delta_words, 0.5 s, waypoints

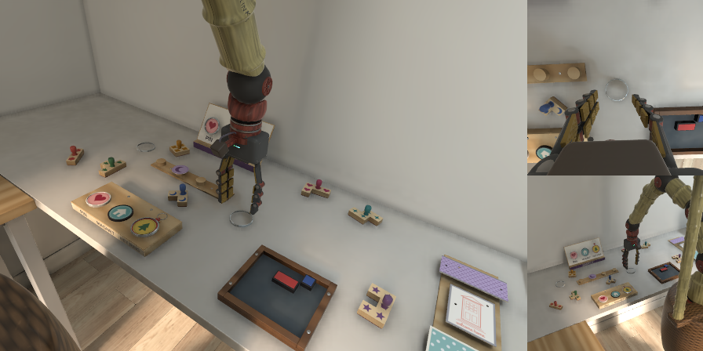R -13 447 576, -1 100 -1, 85 0 -53, 70. Base. Camera 1312, 5 55 84, 100 -10 0

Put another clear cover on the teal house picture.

R right 5 down 45 away 3 tipright 1 B500500500
